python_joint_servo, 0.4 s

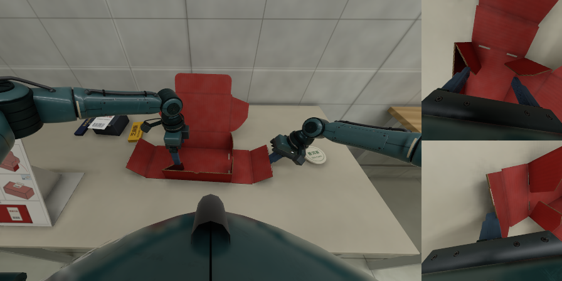R joints 70 52 -98 83 108 -50 23, 483 -225 32, 3 47 -88, 6 88 47, 0. L joints 86 26 -107 86 88 -71 -32, 492 115 89, -1 0 -100, 100 -2 -1, 92. Torso joints 444. Base. Head 0 48. Camera 107 0 570, 67 0 -74, 0 -100 0
right.servo_j([1.223, 0.903, -1.718, 1.452, 1.891, -0.877, 0.403])
right.gripper.move(0.000)
left.servo_j([1.507, 0.462, -1.872, 1.493, 1.544, -1.244, -0.551])
left.gripper.move(0.092)
torso.move(0.444)
base.move(0.000, 0.000, 0.000)
head.move(0.000, 0.838)

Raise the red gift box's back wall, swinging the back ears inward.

right.servo_j([1.257, 0.915, -1.671, 1.532, 1.913, -0.896, 0.462])
right.gripper.move(0.021)
left.servo_j([1.499, 0.460, -1.873, 1.490, 1.540, -1.235, -0.550])
